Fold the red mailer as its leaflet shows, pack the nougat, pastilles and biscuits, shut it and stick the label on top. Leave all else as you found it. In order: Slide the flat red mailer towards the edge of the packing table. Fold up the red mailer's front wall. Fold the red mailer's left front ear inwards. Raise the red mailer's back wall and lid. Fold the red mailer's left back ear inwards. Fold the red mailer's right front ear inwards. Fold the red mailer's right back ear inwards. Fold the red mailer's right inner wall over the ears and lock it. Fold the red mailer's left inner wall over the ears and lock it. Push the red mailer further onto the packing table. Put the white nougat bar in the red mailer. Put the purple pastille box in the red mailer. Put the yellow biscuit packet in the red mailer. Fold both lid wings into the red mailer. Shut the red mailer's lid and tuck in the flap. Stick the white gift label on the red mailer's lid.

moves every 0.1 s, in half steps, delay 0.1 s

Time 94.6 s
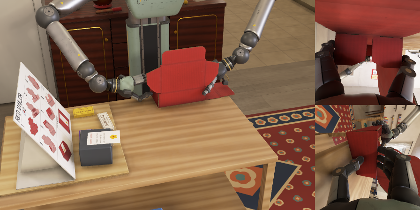C531 R492723658593528525527404508031t500482643i523532648m500531648r477531648e383648684 L542723669415548478525500403126t500591635i523421644m500415640r477418642e633642741

Lt500490506i500506502m500505502r500506503
Lt500478511i500513505m500511506r500513506
Lt500469512i500519506m500517507r500519507
Li500519505
Lt500471509i500527506m500517506r500520506
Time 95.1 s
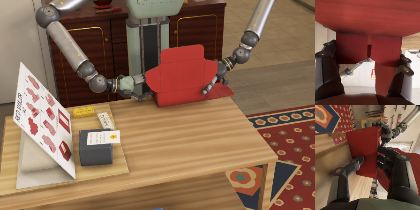C531 R492723658593528525527404508031t500482643i523532648m500531648r477531648e383648684 L543723668415548478525500403126t500580641i523425646m500423644r477425645e633642741

Lm500515506
Lr500519506
Lr500518506
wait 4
R500522504 Lt500472509i500527506r500518505
R500528504
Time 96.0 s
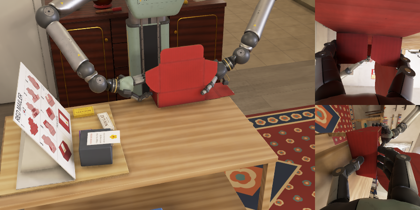C531 R492723657593528525527404508031t500482643i523532648m500531648r477531648e383648684 L543723669415548478525500403126t500581640i523426646m500425645r477426646e633642741

R501532505
R504532505
hold
Rt500501499i500486498m500486498r500486498 Lr500516505
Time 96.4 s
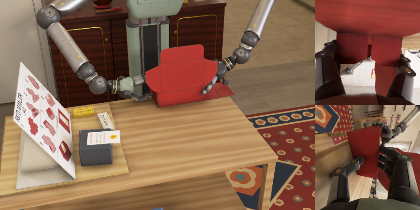C531 R492724657593526525525404508034t500482643i523535648m500534648r477533648e384649684 L543723669415548478525500403126t500582640i523427646m500425645r477427646e633642741

R501522505t500502499i500485498m500485498
R501512505t500502499r500485498 L498504499t500479508i500520506m500511504r500512504
R503504506t500502499i500484497m500484497 L518502506499500497500t500493503i500507502m500504501r500504501
R501500505t500503499r500486497 L539500513t500501500i500499500m500499500r500500501
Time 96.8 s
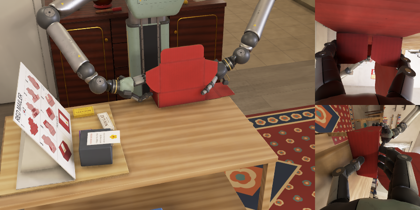C531 R492724657593527525526404507031t500484643i523533648m500533648r477532648e384649684 L543723669415548478525500403126t500582640i523427646m500425645r477427646e633642741

Rt500503499i500487497m500487497r500487497 L551498520500498496500r500499500
R495508504t500503499i500489498 L555496525500496496500t500501500i500498500m500498500r500499500
R495510504m500490498 L542490531501494494500m500498500r500499499
L528488535502492492500i500496498m500497499r500495498
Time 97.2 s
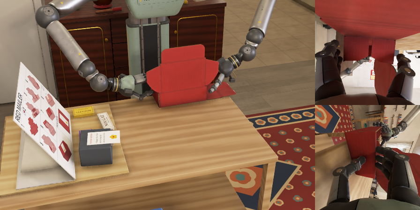C531 R493722658593528525527404507022t500486642i523527647m500526647r477526647e383648684 L552723672417550477527500404126t500583640i523425646m500424645r477426646e636639748

Rt500490503i500494500m500495500r500495500 L514492524t500502500i500493496m500495497r500492496
Ri500494500m500494500r500494500 Lt500504498i500491494m500492495r500490494
Rt500491503i500492500m500493500 L498502499500500500500t500506496i500489493m500490494r500490493
Ri500491499m500491499r500491499 Lt500507495i500490493m500490493r500490493
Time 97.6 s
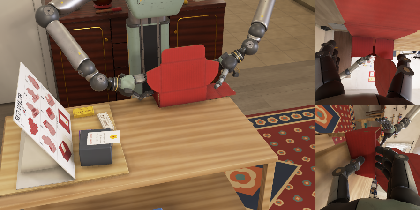C531 R493722658593528525527404507028t500481643i523527648m500527648r477527648e383648684 L556721677419553474530500405126t500585639i523419643m500419643r477419643e638637755

Ri500489498m500490498r500490498 L499502502m500494495r500494495
R499502502500500500500i500488497m500489497r500489497
Ri500488497m500488497r500489497 Li500499499r500499499
Ri500489497r500490497
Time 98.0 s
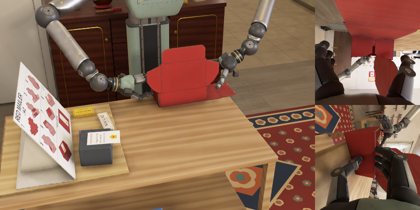C531 R493722658593528525527404507030t500477645i523525648m500525648r477524648e383648684 L556721677419553474531500405126t500592635i523410636m500410636r477410636e638637755

Rm500491497
hold
Ri500491497
R492518502498502503500 L498500499
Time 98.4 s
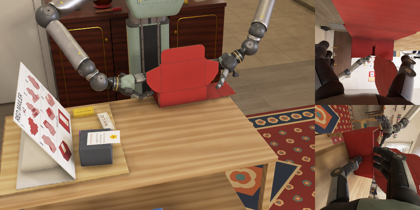C531 R493721658593528525527404507027t500477645i523522647m500522647r477522647e383647684 L556721677419553474531500405126t500592635i523410636m500410636r477409636e638637755

R486528504m500492498
R486528504
R491526504500500504500r500490497 L499502502t500496503i500501501r500501501
Ri500487497m500488497 L494492510502498497500t500492505i500505503m500503503r500504503
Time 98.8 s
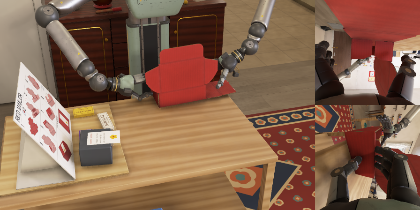C531 R492722657593528525527404508030t500477645i523525647m500525647r477524647e383648685 L556720677419553474531500405126t500592635i523410636m500410636r477409636e638637755

R493522505i500485497m500487497 L491480520502496492500t500489507i500508506m500507506r500508506
Ri500484496m500486496r500487496 L490470517503498488500t500488507i500510507m500510507r500510507
Ri500483496m500485496r500486496 L489466507504502486500t500488506i500511507m500512507r500511507
Rm500484496r500486496 L488466497506504485500t500490504i500511506m500512506r500512506
